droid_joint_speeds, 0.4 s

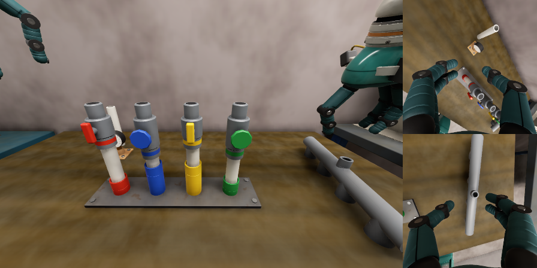R joints 90 79 -78 117 -101 84 -25, 463 -308 159, 18 -20 -96, -11 -98 18, 58, tips 0 -38 145, 12 37 147, -12 37 147. L joints 72 92 -40 126 -94 83 15, 456 312 280, 43 0 -91, 69 -64 32, 45, tips 0 32 146, 12 -30 147, -12 -30 146. Torso joints 464. Base. Head 0 25. Camera 199 0 264, 91 0 -42, 0 -100 0

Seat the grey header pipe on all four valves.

[-0.22, -0.05, -0.11, -0.10, -0.26, -0.10, 0.30, 0.54, 0.000, 0.000, 0.000, 0.000, 0.000, 0.000, 0.000, 0.000, 0.000, 0.00, 0.00, 0.00, 0.00, 0.00, 0.00, 0.00, 0.64, 0.000, 0.000, 0.000, 0.000, 0.000, 0.000, 0.000, 0.000, 0.000, 0.000, 0.000, 0.000, 0.000, 0.00, 0.00]
